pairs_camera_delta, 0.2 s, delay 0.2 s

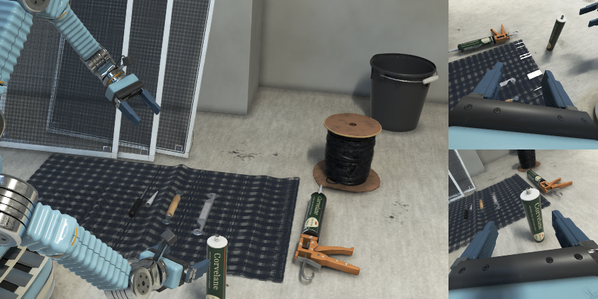R -89 244 1468, 44 -9 89, 87 30 -40, 94. L -219 -98 1831, 66 72 -19, -66 44 -61, 67. Camera 1119, 3 -89 -45

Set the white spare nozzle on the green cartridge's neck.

R: position x=+25 y=+19 z=+45 rotation rx=-3.4 ry=+8.4 rz=+1.9 | L: position x=-6 y=+66 z=+98 rotation rx=+12.7 ry=+15.8 rz=+14.9 grip=-13
